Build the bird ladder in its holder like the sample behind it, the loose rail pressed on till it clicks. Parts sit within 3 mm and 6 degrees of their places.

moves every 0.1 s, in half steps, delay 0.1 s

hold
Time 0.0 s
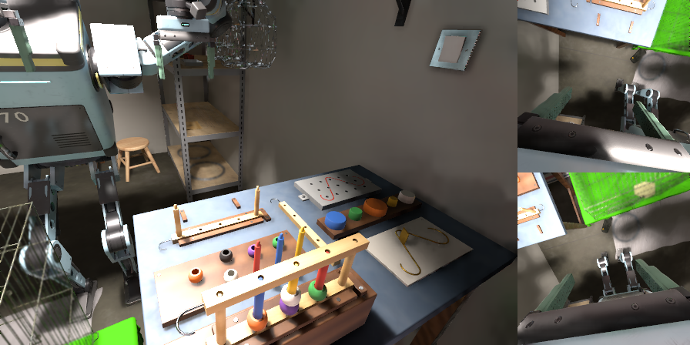C529 R380525372500600500409500459110e314493339 L455531423501600500409501460110e461495497

Re507512496
Re514526492
Re522540490
Re525544490
hold
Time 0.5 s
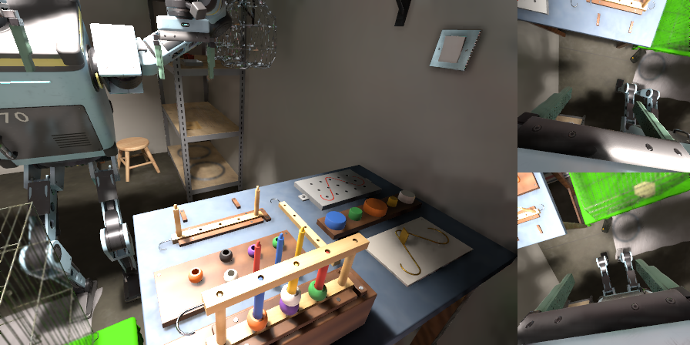C529 R380525372500600500409500459110e317499338 L455531423501600500409501460110e461495497

hold
hold
B500502499
B502506495
B504512489
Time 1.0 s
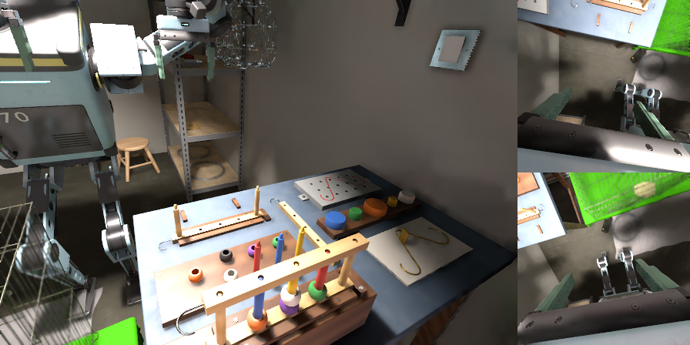C529 R380525372500600500408500460110e319502337 L456531422501600500408501460110e462495497

B505519484
B507525480
B508529477
B509531474
B510533472
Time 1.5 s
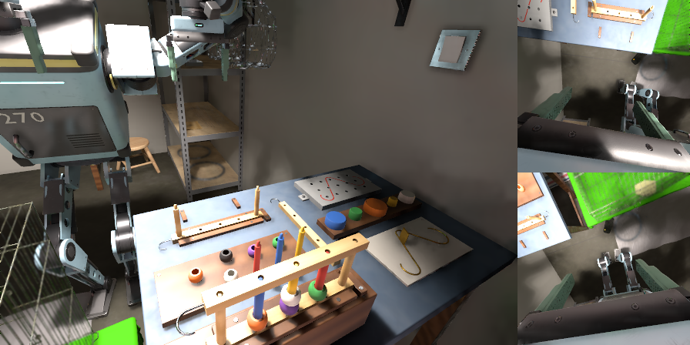C529 R388525370500600500406500466110e323502340 L466531415501600500406501466110e476495490

B510534471
B510534471
B510533472
B509531475
B508527478
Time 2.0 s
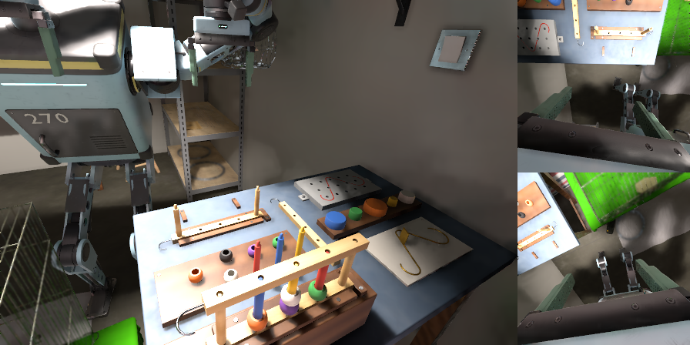C529 R398525367500600500403500477110e330502343 L481531403501600500403501477110e498495476

B506522481
B504516486
B503510491
hold
hold
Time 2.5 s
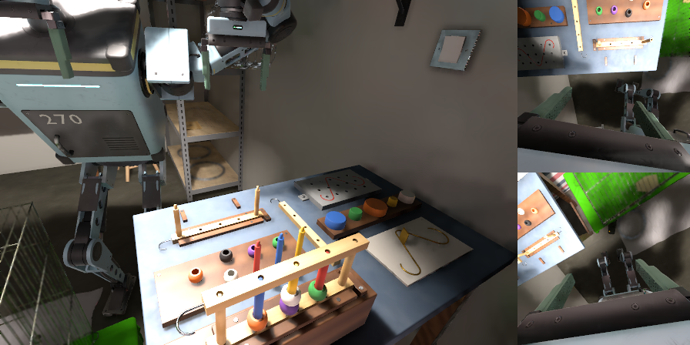C529 R403525365500600500402500482110e335502345 L488532396501600500402501482110e511495467

hold
hold
hold
hold
hold
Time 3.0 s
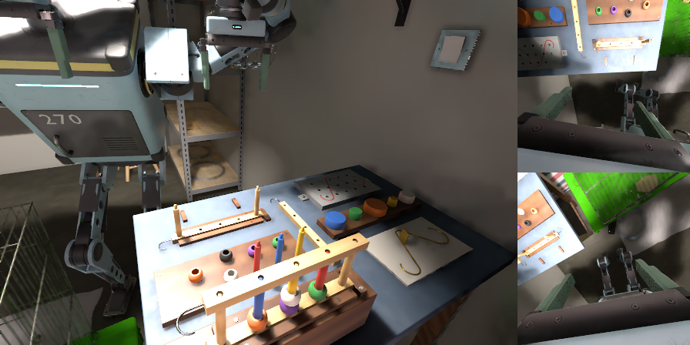C529 R403525365500600500402500482110e335502345 L488531396501600500402501482110e511495467

hold
L503508486500500500460
L507518466500498500460
L511530442500496500460
L517540425500494500460
L521546414500490500460
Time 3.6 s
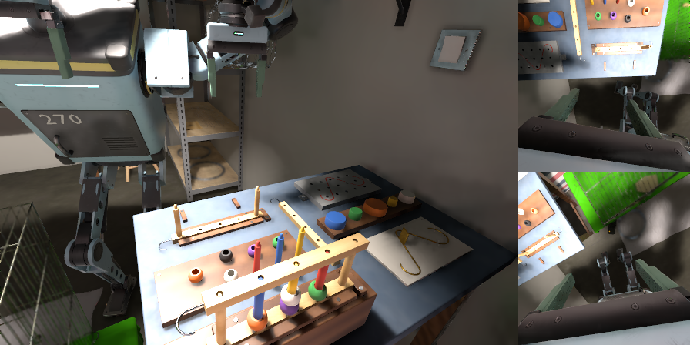C529 R403525365500600500402500482110e335502345 L489535389501600500402501481078e511492462

L521548409499488501470
L519550407497488500500
L519550407497488500500
L519548407499488499500
L521548406499488499500
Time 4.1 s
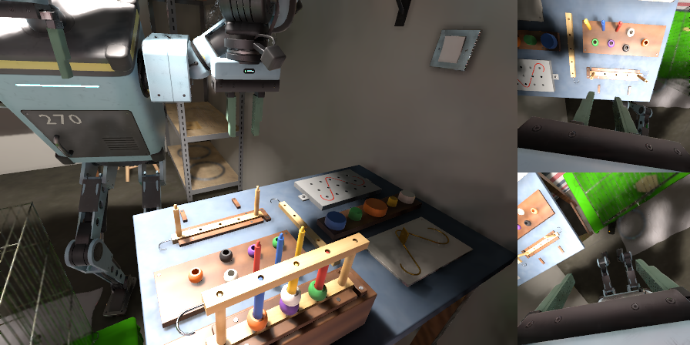C529 R403525365500600500402500482110e335502345 L495548365500600500404501471034e510486440

L521550406497488500500
L522550407497486500500
L519554410497486500500
L516558416497488500500e489538416
L514564437499492501500e496544435
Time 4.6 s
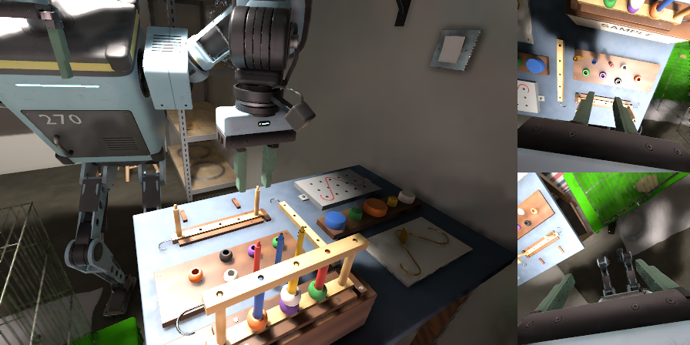C529 R403525365500600500402500482110e335502345 L500562340501600500408501460034e505487414

L511564459500494500500e497538453
L505548479e499524473
L502528493e502512490
L500512500497500500500e503504500
hold
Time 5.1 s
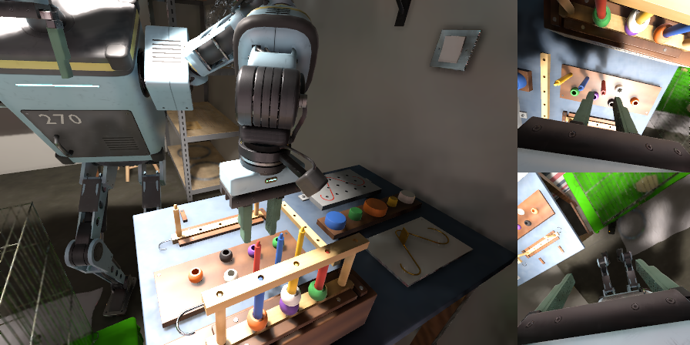C529 R403525365500600500402500482110e335501345 L502576330501600500410501456034e504496402

L500500500
hold
L500502500
L501512499
L501524499500502500500
L501538499
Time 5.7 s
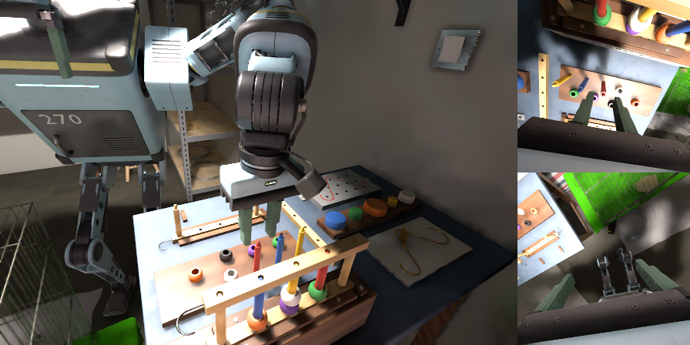C529 R403525365500600500402500482110e335502345 L502578330501600500410501456034e504496402

L500542500
L500536500
L500524500
L500512500
hold
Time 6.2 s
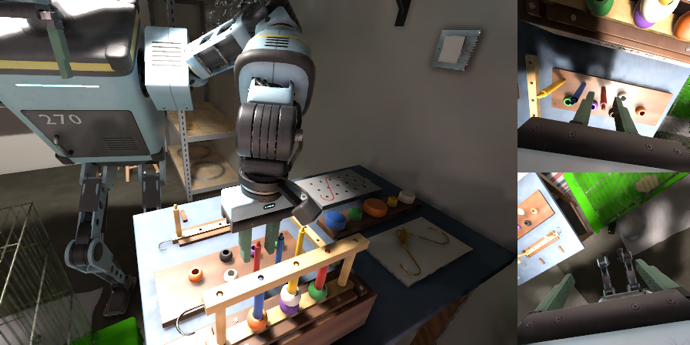C529 R403525365500600500402500482110e335502345 L502586330501600500410501457034e505500400

hold
L500500500500500500474
hold
hold
hold
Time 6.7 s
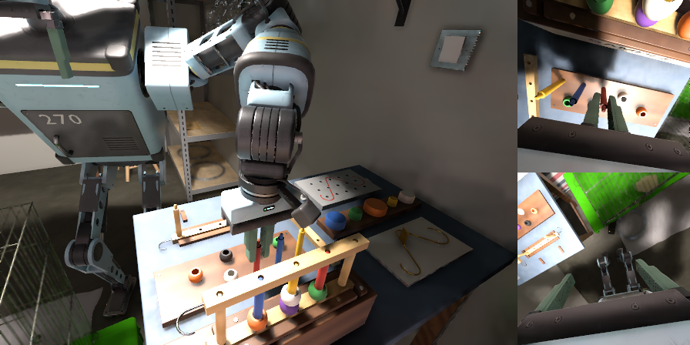C529 R403525365500600500402500482110e335502345 L503587330501600500410501457010e505500400

L500498500
L500488500
L500476500
L497462506
L495454515
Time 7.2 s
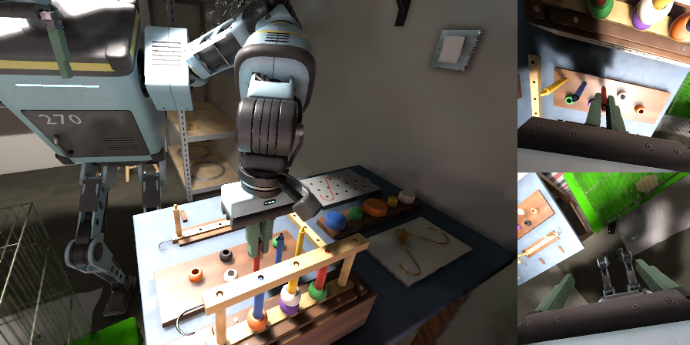C529 R403525365500600500402500482110e335502345 L502584330501600500410501457010e505499401

L491458539
L484468567
L478484584
L476496591e522486576
L476504591
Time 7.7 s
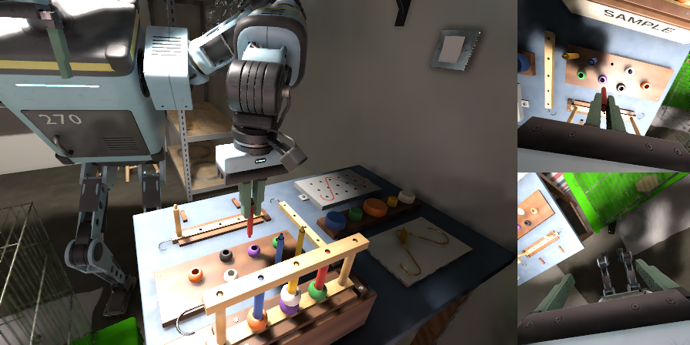C529 R403525365500600500402500482110e335502345 L498575346501600499410501457010e509493415

L476508591
L480518580
L483524560
L491526534
L497522514
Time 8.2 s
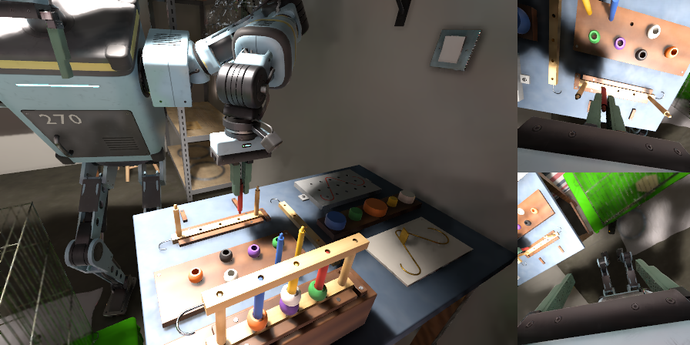C529 R403525365500600500402500482110e335502345 L493579365501600499410501457010e515495433

L500512503
L501504501
hold
L500500500
L500502500
L499510501
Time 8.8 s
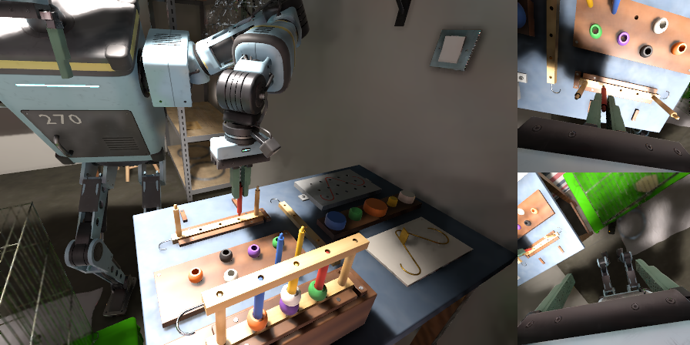C529 R403525365500600500402500482110e335502345 L493582367501600500410501457010e515496434

L496518504
L497518503
L500516500
L500514500
L500514500
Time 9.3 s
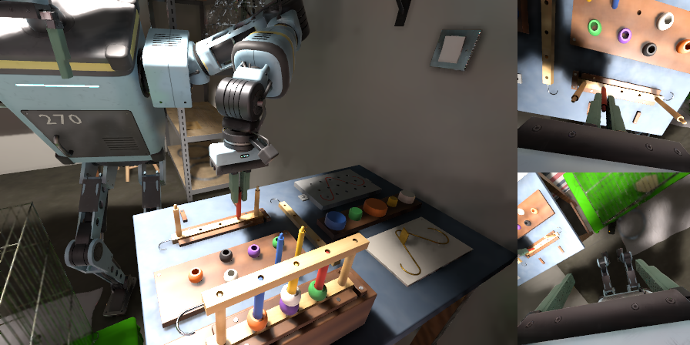C529 R403525365500600500402500482110e335502345 L492586367501600500410501457010e516497433

L500508500
hold
hold
L500500500500500500524
hold
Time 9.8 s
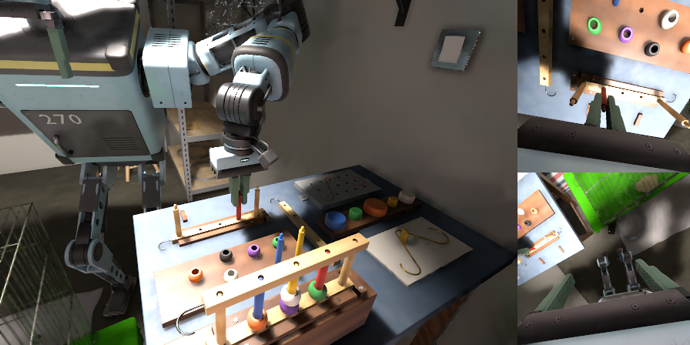C529 R403525365500600500402500482110e335502345 L493587367501600500410501457011e516498432

hold
hold
L501494499
L503482494
L509470480
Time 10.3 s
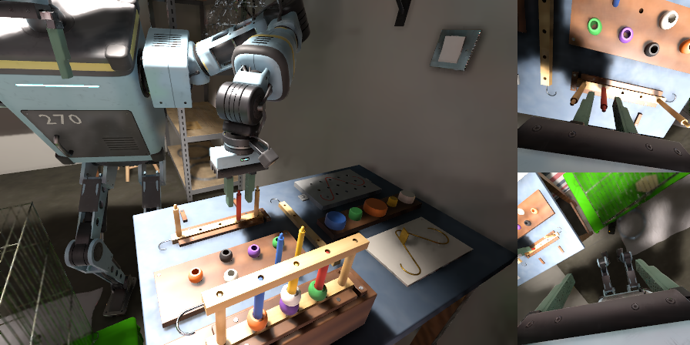C529 R403525365500600500402500482110e335502345 L493587367501600500410501457034e516498432

L519460459
L535460441
L554468435
L570480434
L581492437
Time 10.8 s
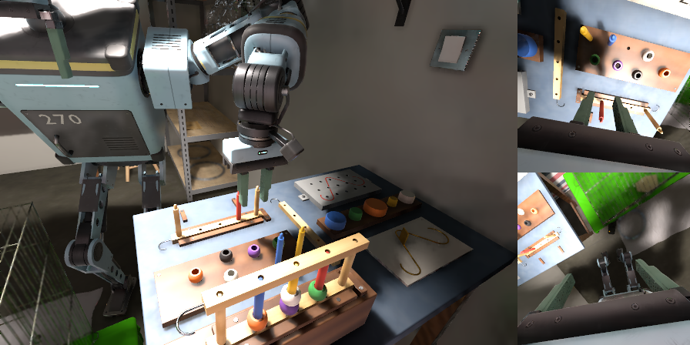C529 R403525365500600500402500482110e335502345 L500578356501600500410501457034e514495426

L581498443
L573500450
L559500460
L539500474
L520500486
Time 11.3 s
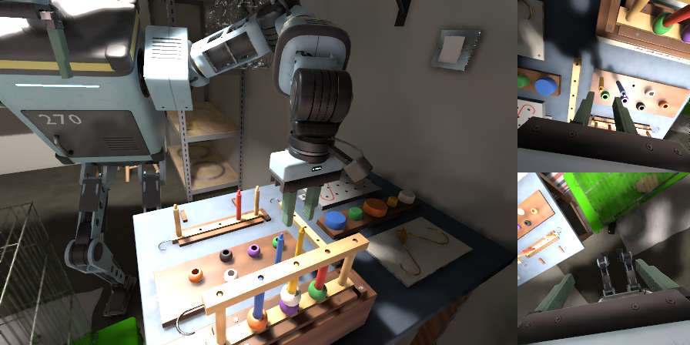C529 R403525365500600500402500482110e335502345 L521576341500600500410500457034e512499415

L509500495
hold
L500500500499500499500
hold
hold
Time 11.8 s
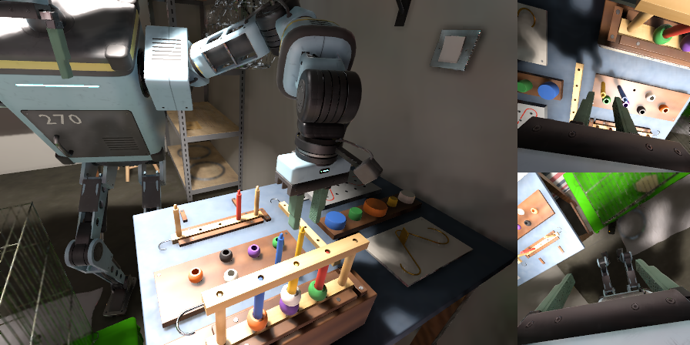C529 R403525365500600500402500482110e335502345 L523576339501600500410501457034e512500413

L501512501
L500526503
L500540503
L500544500
L500536500
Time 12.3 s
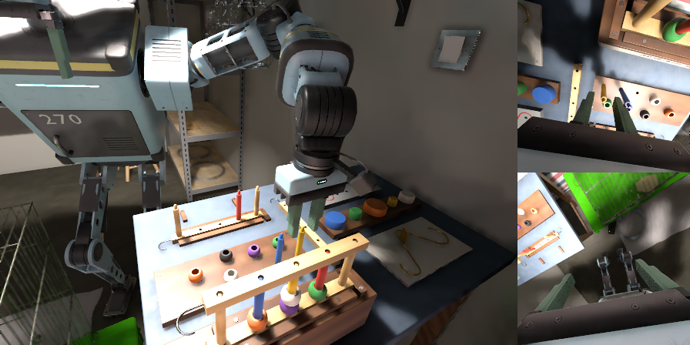C529 R403525365500600500402500482110e335502345 L523583340501600500410501457034e512501412

L500522500
L499512501
L500504500
hold
hold
L500498500501498499475
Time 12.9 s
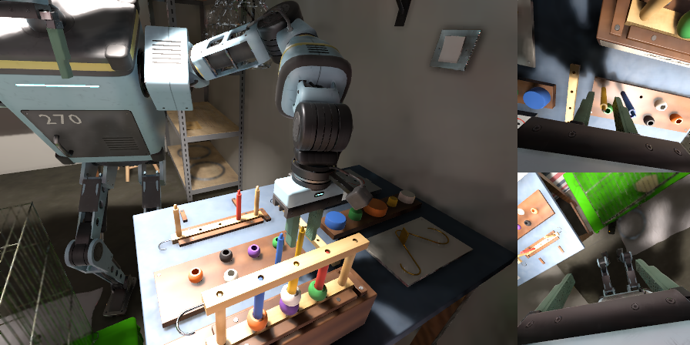C529 R403525365500600500402500482110e335502345 L523587340501600500410501457034e513504411

hold
L500500500500500500500
hold
L500498500
L500488500
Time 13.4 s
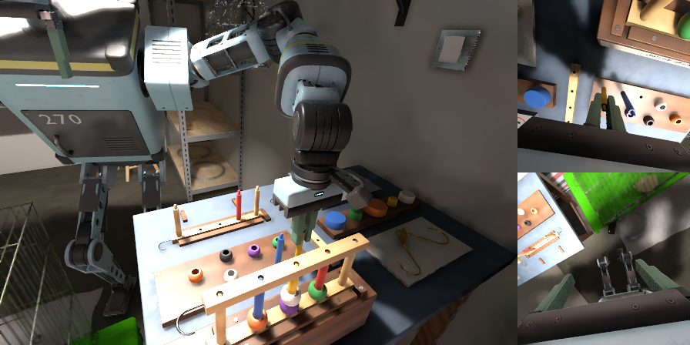C529 R403525365500600500402500482110e335502345 L523587340502600500410501456010e512504411

L499476501500500500497
L491458505
L478448512
L451456527e496466531
L425474541
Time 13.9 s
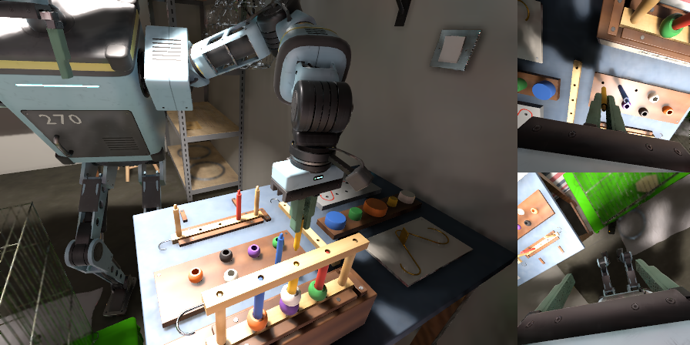C529 R403525365500600500402500482110e335502345 L520579341501600500410501456010e512500414

L411490549
L408500551
L408504551
L410508550
L417516546
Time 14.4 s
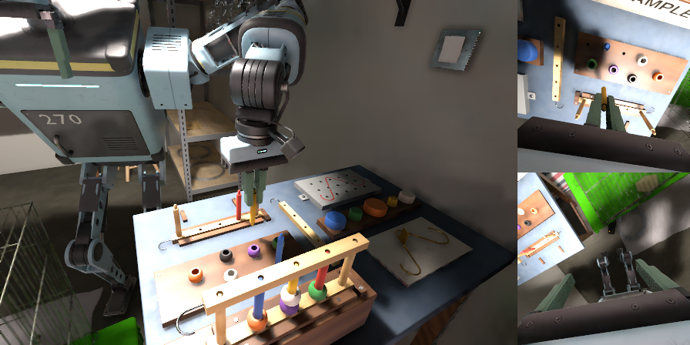C529 R403525365500600500402500482110e335502345 L498576354502600499410502456009e512493424

L431522538
L458524523
L484524509
L497516503
hold
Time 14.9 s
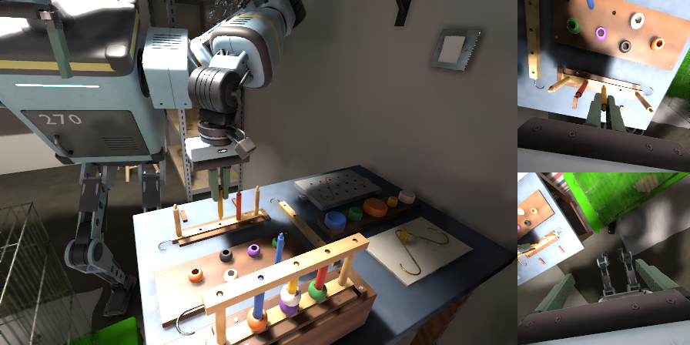C529 R403525365500600500402500482110e335502345 L483581362502600499410502456009e510490424

hold
hold
L499508501
L497516503
L499518501
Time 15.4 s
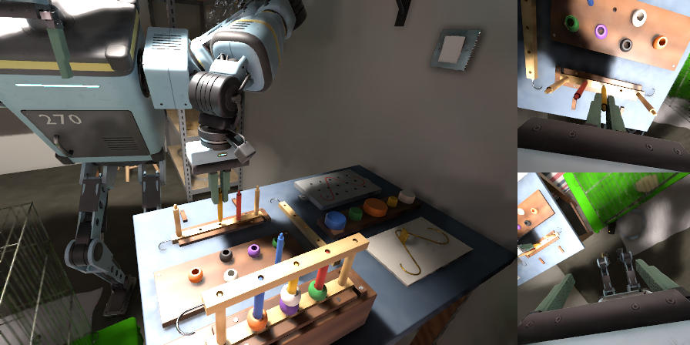C529 R403525365500600500402500482110e335502345 L482583362502600500410501456009e511491424

L500516500
L500514500
L500512500
L500508500
hold
